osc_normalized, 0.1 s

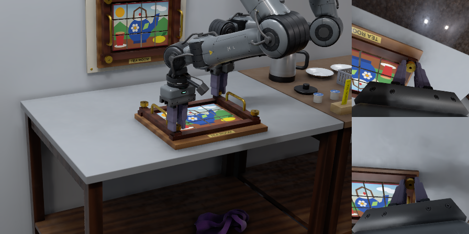R 221 -106 60, 0 0 -100, -9 -100 0, 24. L 120 228 60, 0 0 -100, 16 99 0, 24. Base. Camera -885 1431 707, 60 -71 -37, -76 -65 3

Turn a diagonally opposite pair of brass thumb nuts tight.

[0.000, 0.000, 0.000, -0.001, 0.000, -0.357, 0.99, 0.000, 0.000, 0.000, 0.000, 0.000, -0.310, 0.99, 0.000, 0.000, 0.000]
